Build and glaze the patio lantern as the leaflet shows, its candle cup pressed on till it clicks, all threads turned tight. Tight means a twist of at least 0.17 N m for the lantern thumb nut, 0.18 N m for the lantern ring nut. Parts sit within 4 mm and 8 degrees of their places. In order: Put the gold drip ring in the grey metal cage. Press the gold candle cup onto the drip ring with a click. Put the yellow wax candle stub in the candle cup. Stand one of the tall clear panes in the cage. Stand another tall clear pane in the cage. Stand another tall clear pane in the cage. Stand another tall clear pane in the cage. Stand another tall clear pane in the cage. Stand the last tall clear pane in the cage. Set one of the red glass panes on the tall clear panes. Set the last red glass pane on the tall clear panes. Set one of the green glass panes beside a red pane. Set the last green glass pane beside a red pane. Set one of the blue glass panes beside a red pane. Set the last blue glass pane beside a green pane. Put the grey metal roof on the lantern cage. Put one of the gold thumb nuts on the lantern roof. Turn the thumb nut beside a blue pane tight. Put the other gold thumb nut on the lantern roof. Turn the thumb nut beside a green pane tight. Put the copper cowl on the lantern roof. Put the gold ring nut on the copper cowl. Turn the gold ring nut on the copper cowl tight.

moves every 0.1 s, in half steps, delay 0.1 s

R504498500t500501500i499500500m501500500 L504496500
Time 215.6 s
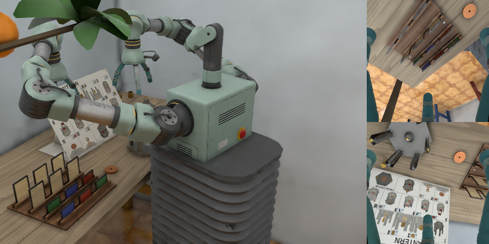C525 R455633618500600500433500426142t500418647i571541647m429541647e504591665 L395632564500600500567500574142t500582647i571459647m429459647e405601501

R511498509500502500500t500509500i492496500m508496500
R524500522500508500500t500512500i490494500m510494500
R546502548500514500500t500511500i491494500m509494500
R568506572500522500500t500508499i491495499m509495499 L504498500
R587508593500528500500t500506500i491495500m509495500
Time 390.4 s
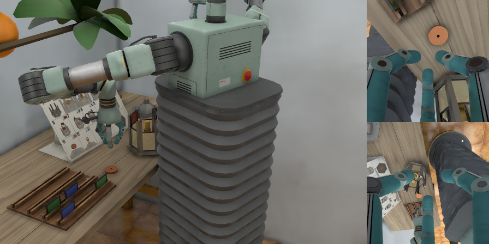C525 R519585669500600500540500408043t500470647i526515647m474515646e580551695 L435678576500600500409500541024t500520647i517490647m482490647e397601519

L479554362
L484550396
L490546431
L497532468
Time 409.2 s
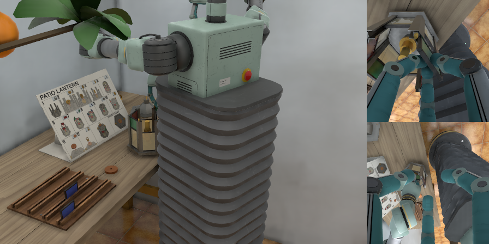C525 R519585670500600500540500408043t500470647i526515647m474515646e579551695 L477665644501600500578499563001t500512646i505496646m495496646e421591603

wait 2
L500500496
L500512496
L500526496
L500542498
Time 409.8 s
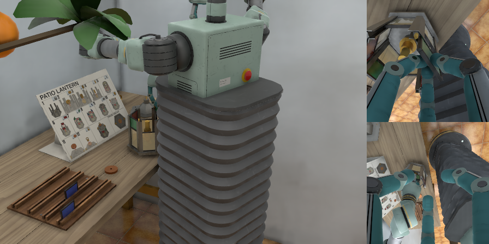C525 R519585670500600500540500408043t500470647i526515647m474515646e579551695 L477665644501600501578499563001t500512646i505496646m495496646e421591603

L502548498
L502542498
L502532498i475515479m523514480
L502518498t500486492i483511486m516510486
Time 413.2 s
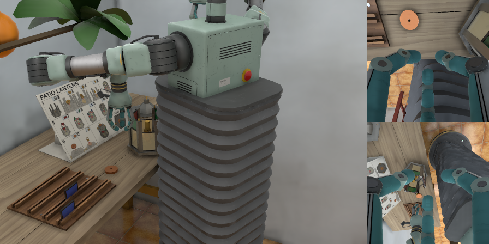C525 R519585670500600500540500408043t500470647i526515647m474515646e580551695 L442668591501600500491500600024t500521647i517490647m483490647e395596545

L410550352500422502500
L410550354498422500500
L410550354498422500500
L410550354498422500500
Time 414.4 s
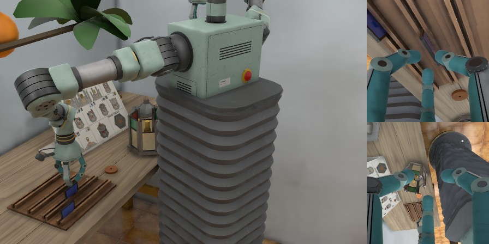C525 R519585669500600500540500408043t500470647i526515647m474515646e579551695 L407690536500600500410500544024t500521647i517490647m483490647e413588481

hold
hold
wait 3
L506496502
hold
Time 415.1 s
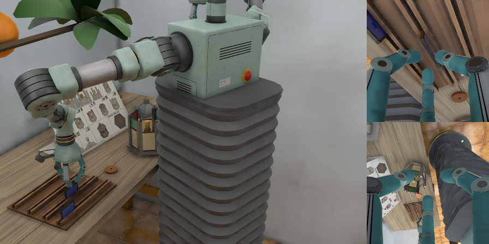C525 R519585669500600500540500408043t500470647i526515647m474515646e579551695 L407691536500600500410500543024t500521647i517490647m483490647e413588482

hold
L504498502
hold
hold
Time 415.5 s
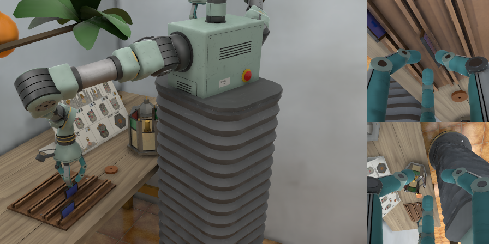C525 R519585669500600500540500408043t500470647i526515647m474515646e579551695 L407691536500600500410500543024t500521647i517490647m483490647e412588482

hold
L502514500
L502530500t500495500i496502500m504502500
L502542500t500494500m505503500
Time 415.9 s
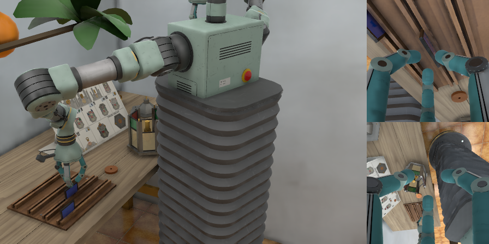C525 R519585669500600500540500408043t500470647i526515647m474515646e579551695 L407692537500600500410500543024t500520647i517490647m483490647e412588482

L502544500t500494500i495503500
L500532500t500494500i495503500m505503500
Lt500494500i495503500m505503500
L502504498t500496500i495503500m505503500
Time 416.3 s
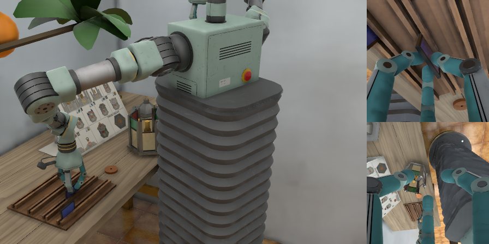C525 R519585669500600500540500408043t500470647i526515647m474515646e579551695 L407699537500600500410500543011t500513647i512493647m488493647e410592485

Lt500500499i500501499m505504499
Lm506504499
Lm506504499
Lt500489495i488507494m510507493
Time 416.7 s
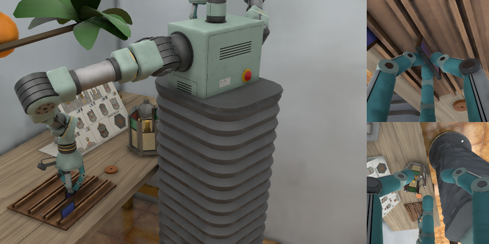C525 R519585669500600500540500408043t500470647i526515647m474515646e579551695 L407699537500600500410500543008t500514647i511494646m492494648e410592485

Lt500481491i479512488m518512486
Lt500475486i474515481m524516478
Li478515483m523516480
L504494500
L504478500t500478487
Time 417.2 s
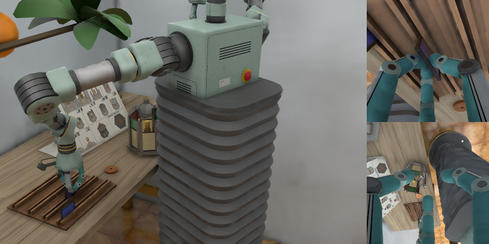C525 R519585669500600500540500408043t500470647i526515647m474515646e579551695 L407699537500600500410500543001t500511646i506495645m495495646e410592485

L506456502
L512432519500506500500
L523416542500512500500
L536402571500522500500i480516483m522517480
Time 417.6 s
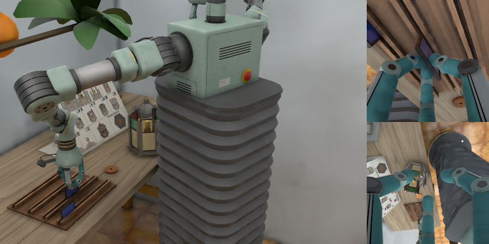C525 R519585669500600500540500408043t500470647i526515647m474515646e579551695 L407695537500600500410500543001t500511646i506495645m495495646e411590483

L547390592500528500500
L554384605500532500500
L557382609500534500500m521517481e456508571
L559388615500536500500e444504594
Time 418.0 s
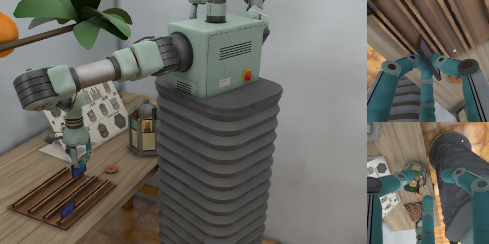C525 R519585669500600500540500408043t500470647i526515647m474515646e579551695 L413679549500600500416500554001t500511646i506495645m495495646e409589486

L562396620500536500500
L566412628498536500500
L571428634498536502500
L575448643500536502500i480516483m520518481
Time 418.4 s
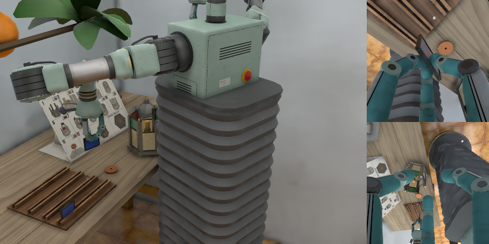C525 R519585669500600500540500408043t500470647i526515647m474515646e579551695 L422663568500600500428500569001t500511646i506495645m495495646e401590502

L576462649500536504500
L578478651500534504500
L580486653500534504500
L580492651502534504500
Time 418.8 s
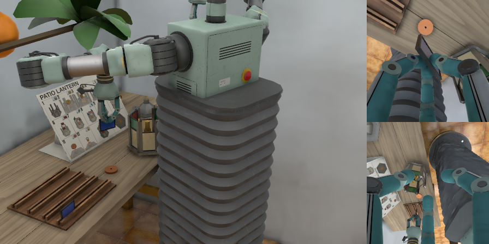C525 R519585669500600500540500408043t500470647i526515647m474515646e579551695 L433656590498600500443499582001t500511647i506495645m495496646e394592534

L580494651502534504500t499477486i481517484
L580494651502534504500
L578494651502534504500
L578494651502534504500t500478487i478514482m523515480
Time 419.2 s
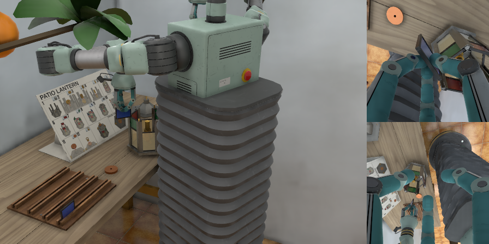C525 R519585670500600500540500408043t500470647i526515647m474515646e579551695 L445656614496600500458498591001t500511647i506496645m495496646e398593565

L576496649502534504500
L573498638502532504500
L564502624502530504500
L547516588502522502500
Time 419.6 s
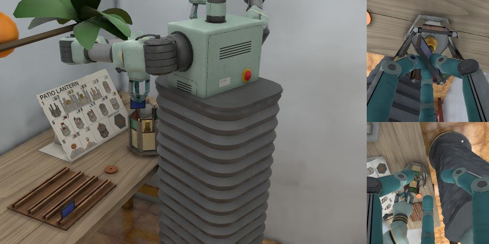C525 R519585670500600500540500408043t500470647i526515647m474515646e580551695 L457655638494600501475498597001t500511646i506495645m495495646e410591589

L528528552
L512528521
hold
hold
